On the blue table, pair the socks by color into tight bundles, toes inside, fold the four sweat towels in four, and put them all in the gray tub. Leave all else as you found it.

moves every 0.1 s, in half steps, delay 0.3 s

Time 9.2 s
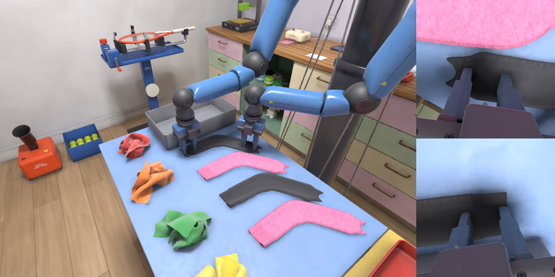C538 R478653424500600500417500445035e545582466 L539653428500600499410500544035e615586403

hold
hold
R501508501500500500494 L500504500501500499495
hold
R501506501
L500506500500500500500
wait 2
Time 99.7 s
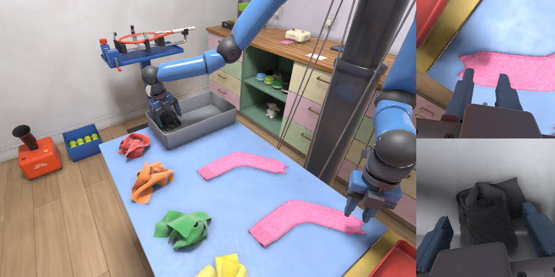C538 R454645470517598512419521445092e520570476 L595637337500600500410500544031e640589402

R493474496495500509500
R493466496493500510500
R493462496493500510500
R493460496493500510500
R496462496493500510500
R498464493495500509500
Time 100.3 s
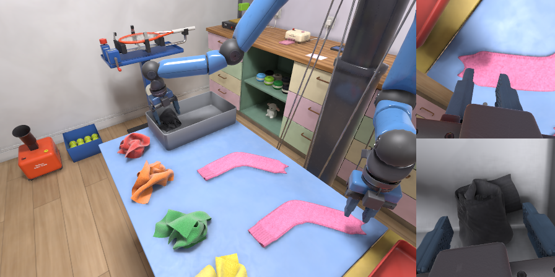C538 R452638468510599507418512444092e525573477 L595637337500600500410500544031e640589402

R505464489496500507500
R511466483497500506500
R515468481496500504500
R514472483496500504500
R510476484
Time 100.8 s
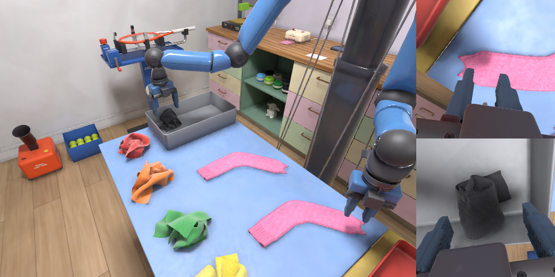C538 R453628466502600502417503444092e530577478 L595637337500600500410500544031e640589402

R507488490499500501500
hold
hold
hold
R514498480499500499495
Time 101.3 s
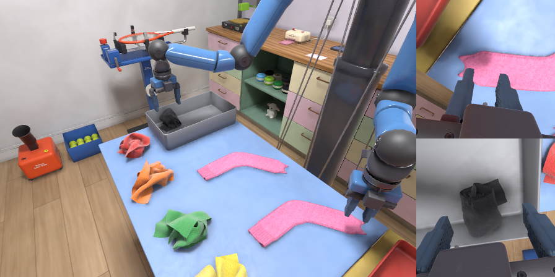C538 R455623462499600500417500444092e533578477 L595637337500600500410500544031e640589402

R532498458497500497488
R543500444496500496500 L503500500
R548500435494500494481 L504502501
R554498430493500496500
R558500425493500496493 L503500503
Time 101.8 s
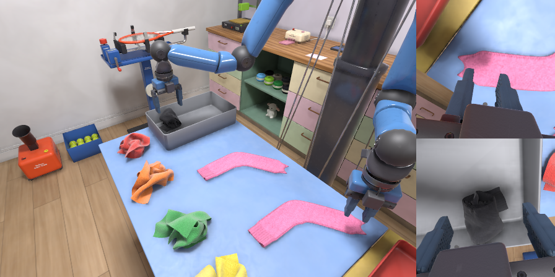C538 R459623456501600499417500444091e536580475 L595637337500600500410500544031e640589402

R559500421493502493500 L503500503
R559500418493502493493 L504502501
R556500418491500495500
R555500420491500495496 L501502501
R554502421491500495500 L503502503
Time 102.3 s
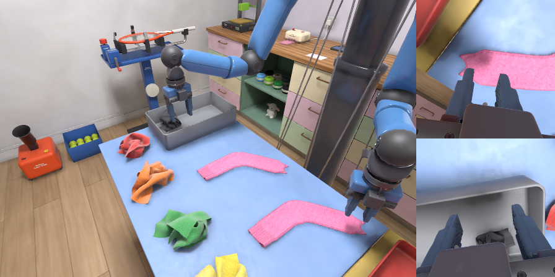C538 R477623433506599492417500445059e544582471 L596637337500600500410500544031e640589403

R554502418491500495496 L504502501
R555504417490500493500 L504502501
R556508415490500493496
R556512415490500493500 L501504501
R558512414490500493496 L504504501500500500497
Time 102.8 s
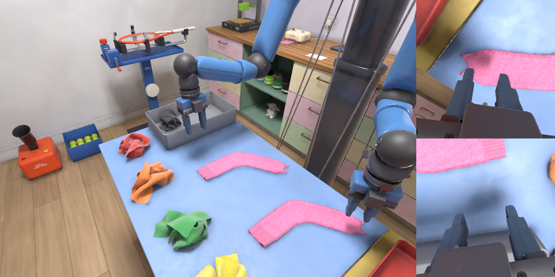C538 R491624413510598485417500445051e549583466 L597638337500600500410500544031e641589404

R555512414489500495500 L504504501
R556514415489500495496 L503504503
R555516417490500493500 L503506503
R552516420491500495496 L504506501
R549516423491500495500 L506504503
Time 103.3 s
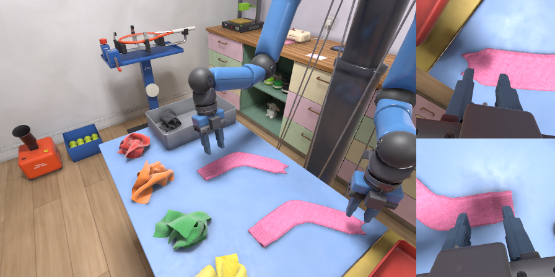C538 R508628387517595475417500445039e552582460 L598639338500600500410500544028e641589404

R550518426491500495500 L504504504
R547518426490500496500 L503506503
R545520427493500496500 L504506501
R545520427493500496500 L506506503
R544522428491500495497 L504508504
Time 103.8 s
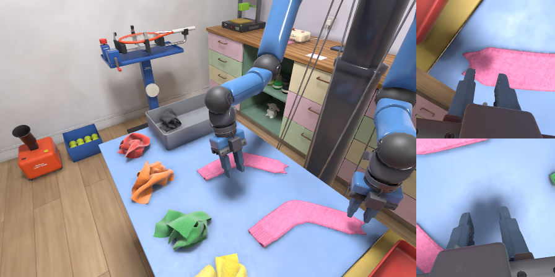C538 R522632367522593469417501445035e553579451 L598641339500600500410500544028e642588406

R541524431493500496500 L503510503
R536524437494500497500 L503510503
R530526446494500497500 L506510503
R525526457496500499500 L506512503
R518524470 L503516503
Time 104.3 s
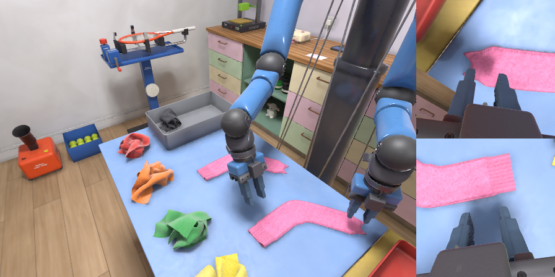C538 R534639347526589463417501444035e553573438 L600643339500600500410500544028e643588407

R512524479 L503520503
R507524484 L501522501
R505520489 L501520501
R504510493 L500510500
hold
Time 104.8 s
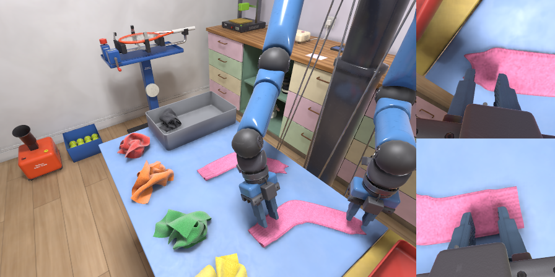C538 R540647337527588461417501444032e552565429 L601649340500600500410500544028e643588408

hold
hold
R499500501
R500502500 L500500500
R503506497 L500508500
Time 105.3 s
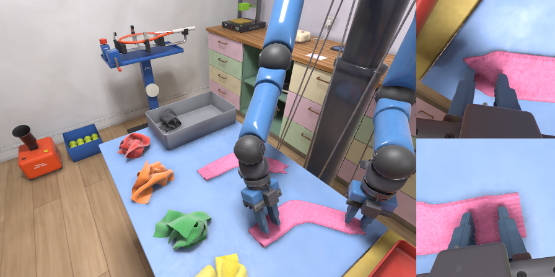C538 R540648336526588461417500444032e552564427 L601650340500600500410500544028e643588408

R504512493 L500512500
R503510494 L500504500
R500502500
L501500501
R500500500 L500502503
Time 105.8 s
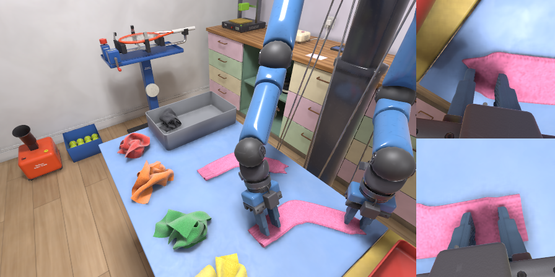C538 R541650335526588461417501444032e551560423 L601651340500600500410500544028e643588408

R500502500 L500504500
L500506500
R501502499 L500504500
R501502499 L500502500
L500502500
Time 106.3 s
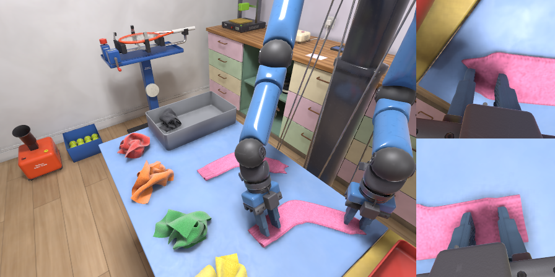C538 R541651335526588461417500444032e551560423 L601652340500600500410500544028e643588408

R500500500
R501502499 L501502501
R501502499500500500495 L500504500500500500496
hold
R503502503500500500490 L499504501500500500490
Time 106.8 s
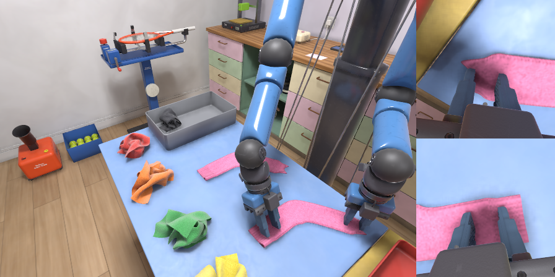C538 R541651335526588461417500445032e551558422 L601653340500600500410500544028e643588408

R504504501
R503502500500500500494 L499504501500500500496
R504502501 L499504501
R504504501500500500494 L499504501501500499496
hold
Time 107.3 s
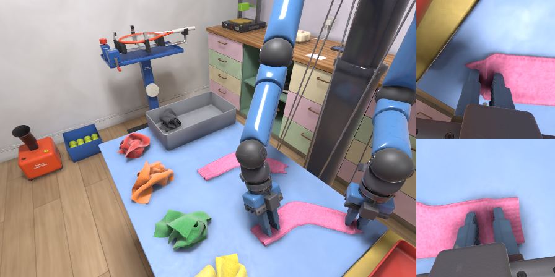C538 R542651335526588461417500445016e551559422 L600653340500600500410500544014e643588408

R503504503500500500497 L499504501500500500497
R504504504
R504504504501500499495 L499504501500500500495
R504504501 L499506501
R504504501 L499506501
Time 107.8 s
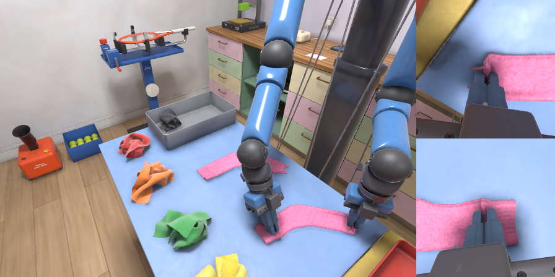C538 R542651335526588460417500445005e552561424 L600653340500600500410500544005e643588407

hold
hold
hold
R499490504 L497490503
R497474509 L496474507
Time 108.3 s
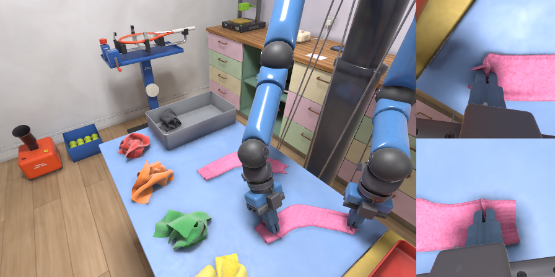C538 R543651335526588461417500445003e552561424 L600653340500600500410500544002e643588407

R495458509 L493460510
R495450511 L492452511
R493452516 L493452513
R492460517 L492458514
R489468520 L486468520
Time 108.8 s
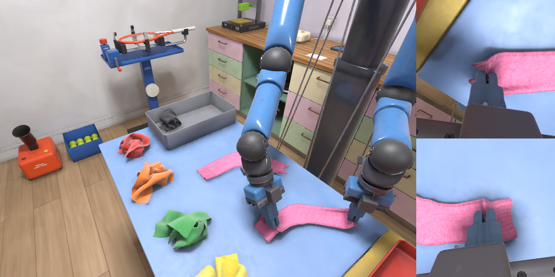C538 R542642338526588461417500445002e554569432 L598643343500600500410500544002e644588408

R484476526 L481476526
R475482540 L475480537
R468482553 L468482550
R463484564 L462484563
R457486570 L456486569500500500500
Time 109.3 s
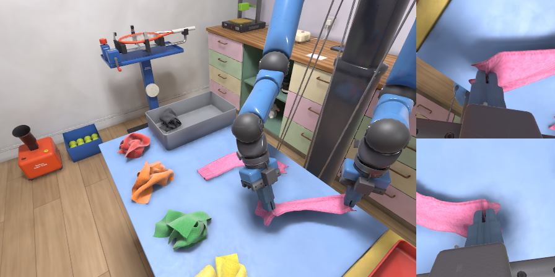C538 R538635345526588461417501445002e555575440 L594636349500600500410500544002e647588408

R455488573 L453488572
R455492573 L453492572
R457496570 L456496569
R459498569 L457498567
R459500572 L456500572
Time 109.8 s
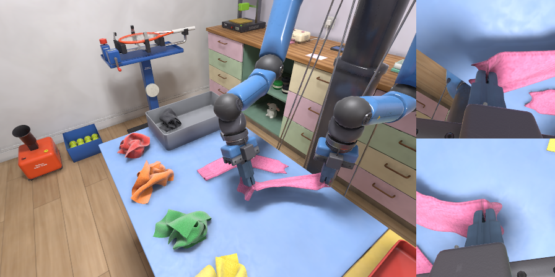C538 R525631366527588461417500445002e554581454 L581632370500600499410501544002e652587404

R458502576 L452502576
R458504581 L449504582
R456506583 L448506583
R456508580 L451506580
R460508576 L453508574
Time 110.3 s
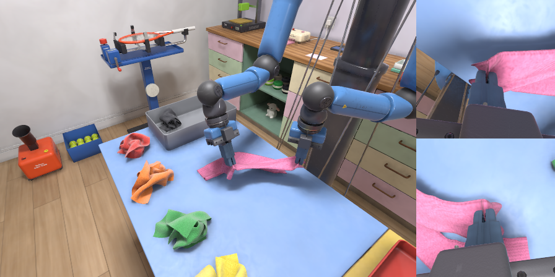C538 R514631385527588461417501445002e555584465 L569633389500600499410501544002e647588397

R467508563 L462510563
R474510550 L468510550
R484514531 L479512533
R492516514 L488516516
R497524500 L496526499
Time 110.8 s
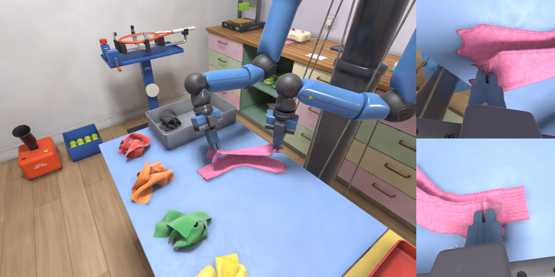C538 R503634405527588461417501445002e554586471 L557635408500600499410500544002e635589396

R500534492 L500534489
R501536484 L503536486
R503534483 L504534484
R505530483 L507528481
R508524483 L508524480
